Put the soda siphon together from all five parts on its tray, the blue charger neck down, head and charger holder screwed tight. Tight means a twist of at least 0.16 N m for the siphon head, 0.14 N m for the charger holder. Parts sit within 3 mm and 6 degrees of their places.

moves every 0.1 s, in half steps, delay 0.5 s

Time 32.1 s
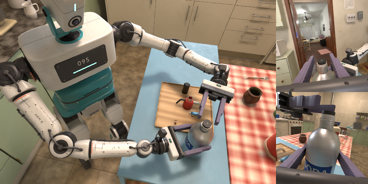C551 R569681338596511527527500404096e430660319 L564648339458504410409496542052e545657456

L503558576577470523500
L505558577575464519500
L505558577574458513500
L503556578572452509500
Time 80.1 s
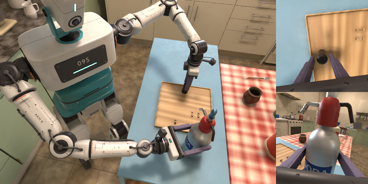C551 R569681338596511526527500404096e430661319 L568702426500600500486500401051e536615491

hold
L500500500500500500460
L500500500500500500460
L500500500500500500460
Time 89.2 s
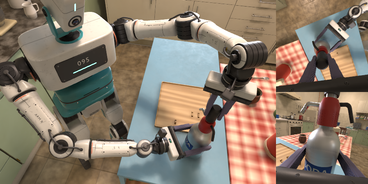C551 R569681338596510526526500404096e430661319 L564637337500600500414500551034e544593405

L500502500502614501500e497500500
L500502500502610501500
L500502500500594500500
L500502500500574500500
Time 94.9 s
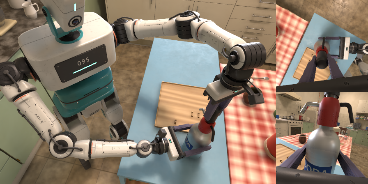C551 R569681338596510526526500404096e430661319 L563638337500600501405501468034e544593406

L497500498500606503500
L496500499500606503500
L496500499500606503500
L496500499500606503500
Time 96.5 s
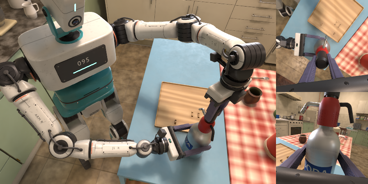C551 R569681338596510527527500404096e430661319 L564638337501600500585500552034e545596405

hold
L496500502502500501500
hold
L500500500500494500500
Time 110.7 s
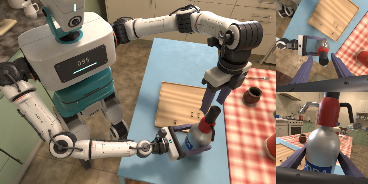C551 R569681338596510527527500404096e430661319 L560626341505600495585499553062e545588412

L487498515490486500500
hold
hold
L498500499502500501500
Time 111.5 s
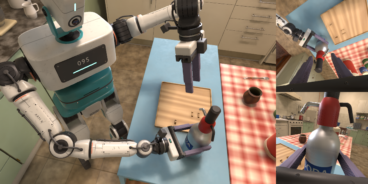C551 R569681338596510526527500404096e430661319 L547621357522594473552512584062e551590440

R509488484
R515486472
R519488467
R519494467
R513500475
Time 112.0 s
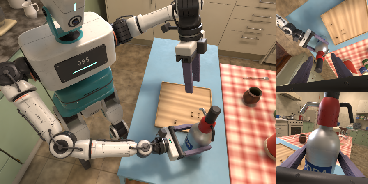C551 R569681338596510526527500404096e430661319 L547621357522594474552512585062e551590440

R508504486
R502502494
R500500500
hold
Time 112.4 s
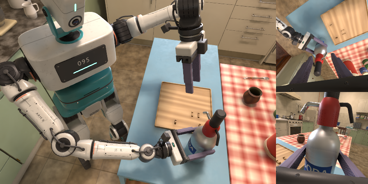C551 R572680333596511527527500404096e434658320 L547621357522594474552512585062e551590440

hold
R500498500
hold
hold
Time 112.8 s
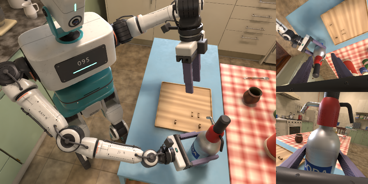C551 R574681329596510527527500404096e437657323 L547621357522594474552512585062e551590440

hold
hold
R500500500500500500532
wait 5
R494500498
R485498494
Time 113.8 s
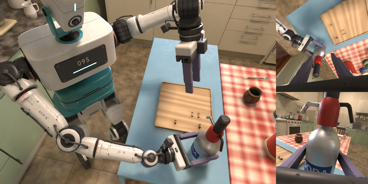C551 R574681329596510526527500404104e437657323 L547621357522594474552512585062e551590440

R470494491
R453488487
R436480484
R423476480
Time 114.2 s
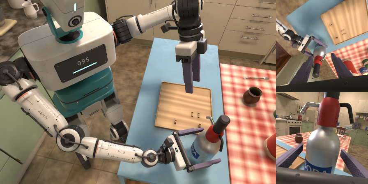C551 R574681329596510526527500404128e437657323 L547621357522594474552512585062e551590440

R422476482
R431476483
R448480487
R465486490
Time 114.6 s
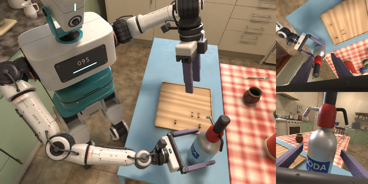C551 R566679327596511526526500403128e429658316 L547621357522594474552512585062e551590440

R481494496
R492498497
hold
hold
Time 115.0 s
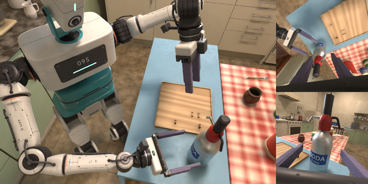C551 R550674322596511526526500403128e412656303 L547621357522594474552512584062e551590440

hold
hold
hold
hold
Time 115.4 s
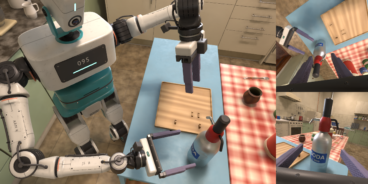C551 R546672321596510526526500404128e407655300 L547621357522594474552512585062e551590440

hold
hold
hold
hold
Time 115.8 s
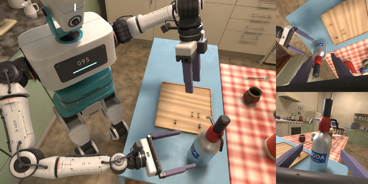C551 R546672321596510526527500404128e407655300 L547621357522594474552512585062e551590440

hold
hold
hold
hold
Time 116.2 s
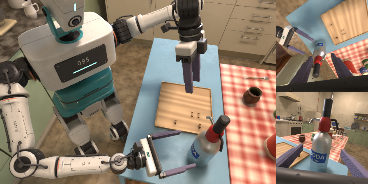C551 R546672321596510526527500404128e407655300 L547621357522594474552512585062e551590440

done
